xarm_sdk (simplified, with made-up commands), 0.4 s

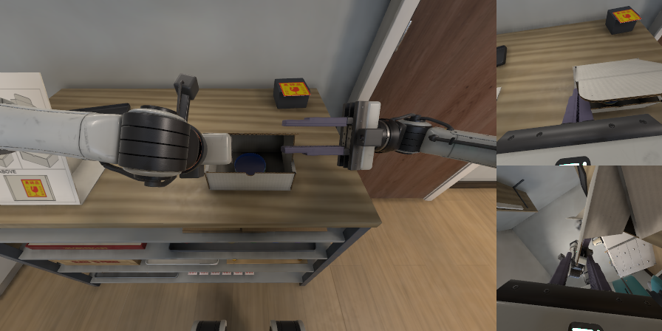R 431 -78 1014, -11 99 8, -60 0 -80, 38. L 471 91 929, 68 -1 -73, 1 -100 2, 2. Base. Head 0 49. Camera 148 0 1251, 66 0 -75, 0 -100 0
right.set_servo_cartesian([431.2, -77.6, 1013.5, -84.0, 36.1, 9.7])
right.set_gripper_position(251)
left.set_servo_cartesian([470.8, 91.0, 929.2, 178.3, -43.0, 1.5])
left.set_gripper_position(13)
base.move(0.0, 0.0, 0.0)
head.move(0.0, 48.6)

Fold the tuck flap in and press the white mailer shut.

right.set_servo_cartesian([432.2, -77.6, 1012.5, -84.0, 36.2, 9.6])
right.set_gripper_position(0)
left.set_servo_cartesian([472.4, 91.9, 925.2, 178.7, -41.8, 1.2])
left.set_gripper_position(1)
head.move(0.2, 48.6)
